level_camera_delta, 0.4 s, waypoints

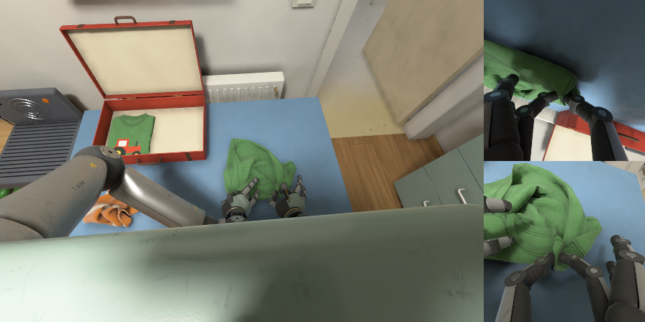R 145 756 244, -7 69 72, 92 -24 32, 1, tips 0 -21 144, 23 78 145, 0 -3 144, -23 77 145. L -23 754 230, -4 77 64, -92 23 -33, 2, tips 0 6 144, 23 -78 145, 0 -14 147, -23 -89 140. Base. Head -5 64. Camera 795, 0 90 44, 100 0 0

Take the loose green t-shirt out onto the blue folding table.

R500504498500500500499t500512496i500500500m500485492r500500500 L500504498500500500498t500488494i500500501m500523489r500500500 B500500500
